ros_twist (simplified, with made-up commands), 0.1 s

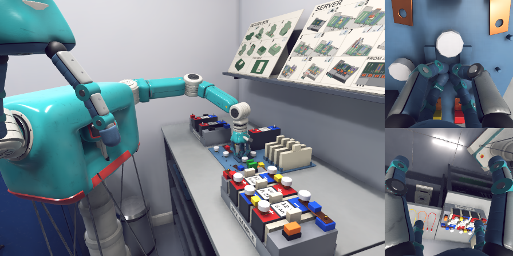R 387 -418 1275, -1 0 -100, 0 100 0, 126, tips 0 -73 123, 72 0 123, 0 72 123, -72 0 123. L 531 347 878, 1 0 -100, -25 -97 -1, 5, tips 0 9 123, 9 0 123, 0 -9 123, -8 0 123. Base. Camera 587 -578 1341, -27 91 -32, 96 26 -7

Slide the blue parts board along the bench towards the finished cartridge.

right_twist: {linear: {x: 0.000, y: 0.000, z: 0.000}, angular: {x: 0.00, y: 0.00, z: 0.00}}
right_gripper: {position: 0.126}
right_thumb: {thumb_x: 0.000, thumb_y: 0.000, thumb_z: 0.000}
right_index: {index_x: 0.000, index_y: 0.000, index_z: 0.000}
right_middle: {middle_x: 0.000, middle_y: 0.000, middle_z: 0.000}
right_ring: {ring_x: 0.000, ring_y: 0.000, ring_z: 0.000}
left_twist: {linear: {x: -0.020, y: -0.011, z: 0.003}, angular: {x: 0.00, y: 0.00, z: 0.00}}
left_gripper: {position: 0.004}
left_thumb: {thumb_x: 0.000, thumb_y: 0.000, thumb_z: 0.000}
left_index: {index_x: 0.000, index_y: 0.000, index_z: 0.000}
left_middle: {middle_x: 0.000, middle_y: 0.000, middle_z: 0.000}
left_ring: {ring_x: 0.000, ring_y: 0.000, ring_z: 0.000}
cmd_vel: {linear: {x: 0.000, y: 0.000}, angular: {z: 0.00}}
